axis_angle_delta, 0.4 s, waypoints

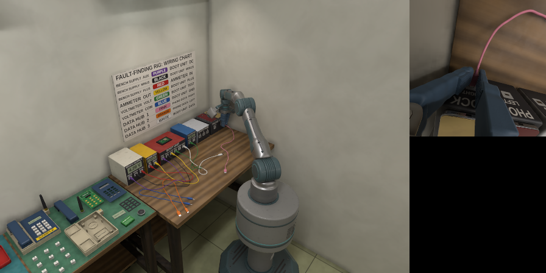R 620 -417 50, 4 4 -100, 1 100 4, 11. Base. Camera -512 1146 1087, 56 -66 -51, -77 -64 -1

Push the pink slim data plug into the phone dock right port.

position: 1.0 0.1 -0.1; rotation: 0.04 -0.88 0.47 0.8; gripper: 0.5
